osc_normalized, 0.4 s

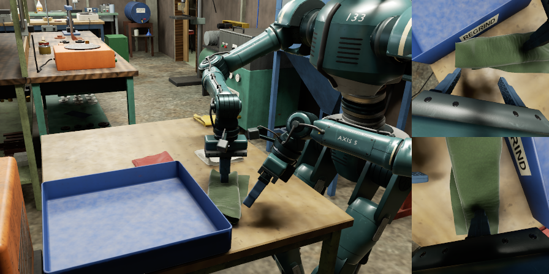R 421 -40 29, 0 0 -100, 93 -38 0, 0. L 423 106 53, 42 -23 -88, -72 -67 -16, 84. Base. Camera 891 757 518, -43 -83 -37, -89 45 2

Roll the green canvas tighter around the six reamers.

[0.000, 0.000, 0.000, 0.000, 0.000, 0.000, 0.92, -0.083, 0.005, -0.048, -0.243, -0.111, 0.333, -0.53, 0.000, 0.000, 0.000]
